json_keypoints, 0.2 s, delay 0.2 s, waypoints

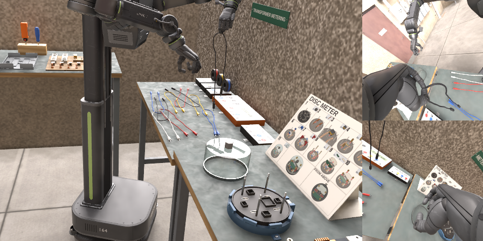R 393 -345 357, 0 0 -100, 99 17 0, 12, tips 14 22 91, 14 56 91, 5 37 63, -8 34 56, -18 33 50. L 490 -14 467, 0 0 -100, 19 98 0, 0, tips 15 -31 91, 17 -43 93, 5 -38 53, -9 -36 47, -18 -35 43. Base. Camera 536 -1633 731, -11 91 -40, 98 16 8
{"right": {"points": [392.5, -345.6, 476.7, 377.5, -348.2, 356.6, 408.7, -342.7, 356.8], "thumb": [14.0, 22.3, 90.7], "index": [14.5, 56.5, 91.5], "middle": [5.1, 36.7, 62.7], "ring": [-8.3, 33.8, 55.7], "little": [-17.8, 33.1, 50.0]}, "left": {"points": [490.2, -14.4, 587.1, 491.8, -4.4, 467.1, 488.0, -24.1, 467.1], "thumb": [15.0, -31.4, 91.3], "index": [16.6, -42.7, 92.5], "middle": [5.3, -37.9, 52.8], "ring": [-8.8, -35.7, 47.0], "little": [-18.3, -34.8, 42.8]}, "base": [0.0, 0.0, 0.000]}

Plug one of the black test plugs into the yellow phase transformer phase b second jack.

{"right": {"points": [393.7, -345.0, 476.5, 378.1, -347.8, 356.5, 408.8, -342.5, 356.5], "thumb": [14.1, 22.2, 90.7], "index": [14.9, 56.4, 90.6], "middle": [6.0, 36.7, 62.3], "ring": [-7.6, 33.9, 55.7], "little": [-18.1, 33.1, 50.1]}, "left": {"points": [489.5, -14.1, 587.0, 492.1, -4.5, 467.0, 488.3, -24.1, 467.0], "thumb": [15.7, -43.2, 84.7], "index": [18.0, -30.9, 83.8], "middle": [5.3, -37.4, 52.9], "ring": [-8.5, -35.5, 47.1], "little": [-17.8, -34.1, 43.6]}, "base": [-0.2, -0.1, 0.000]}
